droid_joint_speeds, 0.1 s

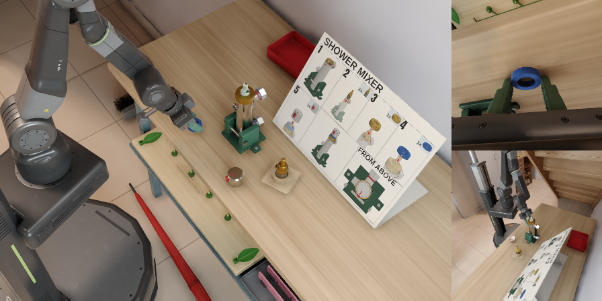R joints 29 32 120 -1 -1 1, 396 -259 17, 42 -23 -88, 48 88 0, 40. Torso joints 401. Camera -406 -968 1368, 47 35 -81, 60 -80 0

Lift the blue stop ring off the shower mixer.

[0.00, 0.00, 0.00, 0.00, 0.00, 0.00, 0.54, 0.000]
